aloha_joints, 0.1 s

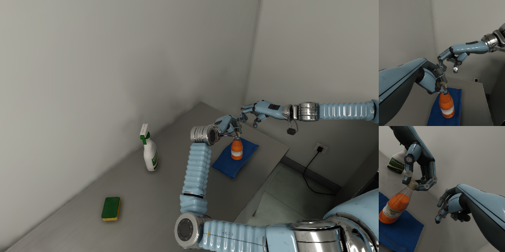R joints 75 52 -76 99 36 -27 54, 631 23 142, 17 15 -97, 74 63 23, 33, tips 16 65 127, 26 114 128, 7 114 127, -10 63 72, -20 61 62. L joints 34 47 -12 100 80 -62 16, 567 118 156, -25 -51 -82, -90 44 0, 17, tips 16 -73 127, 25 -104 128, 7 -108 128, -11 -98 122, -28 -101 106. Torso joints 371. Camera -20 458 873, 69 -16 -71, -26 -96 -3
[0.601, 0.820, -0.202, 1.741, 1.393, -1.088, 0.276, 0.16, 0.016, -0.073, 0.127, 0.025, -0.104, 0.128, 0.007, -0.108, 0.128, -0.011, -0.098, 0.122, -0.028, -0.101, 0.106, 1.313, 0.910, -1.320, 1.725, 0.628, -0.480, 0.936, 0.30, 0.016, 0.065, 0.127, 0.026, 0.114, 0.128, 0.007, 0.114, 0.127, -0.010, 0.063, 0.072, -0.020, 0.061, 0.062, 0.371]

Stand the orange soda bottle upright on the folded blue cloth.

[0.596, 0.802, -0.214, 1.727, 1.378, -1.071, 0.264, 0.02, 0.018, -0.086, 0.122, 0.024, -0.096, 0.126, 0.007, -0.099, 0.126, -0.011, -0.098, 0.122, -0.028, -0.100, 0.106, 1.312, 0.910, -1.320, 1.726, 0.627, -0.479, 0.936, 0.30, 0.016, 0.064, 0.127, 0.026, 0.114, 0.128, 0.007, 0.114, 0.127, -0.010, 0.063, 0.071, -0.020, 0.061, 0.063, 0.371]
